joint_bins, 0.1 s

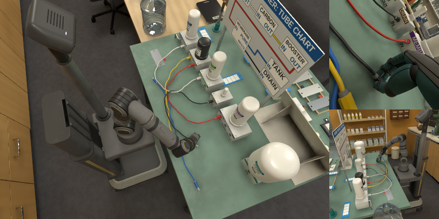R joints 23 3 -27 128 55 49 -119, 360 -190 13, 10 -10 -99, 88 48 4, 11, tips 13 28 103, 20 51 105, 5 52 104. Torso joints 391. Base. Camera 124 -400 1043, 14 39 -91, 94 -34 0

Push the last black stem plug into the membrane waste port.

128 125 128 127 124 129 133 0 128 128 128 128 128 128 128 128 128 128 128 128 128
